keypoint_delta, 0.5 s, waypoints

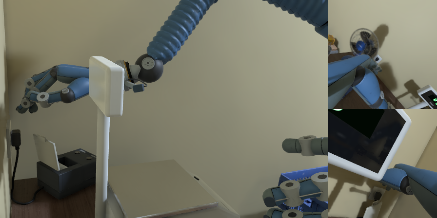R -298 273 790, -54 83 -12, -84 -55 -3, 0, tips 83 129 141, 29 140 204, 6 122 192, -27 144 191. L 213 204 431, -83 32 46, 44 -12 89, 154, tips 26 17 196, 37 -167 199, 7 -168 200, -22 -169 194. Camera 506, 2 27 96, 100 -8 0

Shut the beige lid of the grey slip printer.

R503497506502502500502502500t455442490i503436495m505448427r508420416 L502498504500500500500500500
